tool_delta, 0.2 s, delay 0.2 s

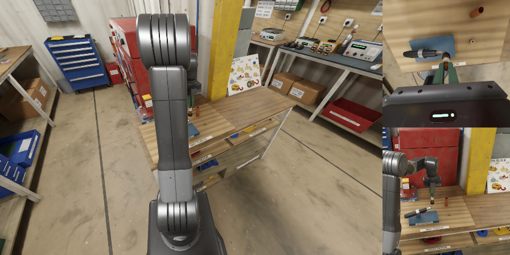R -6 444 662, 0 100 0, 89 0 45, 9. Camera 1524, 0 69 73, 100 0 0

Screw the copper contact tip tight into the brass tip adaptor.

R500500500500500522515
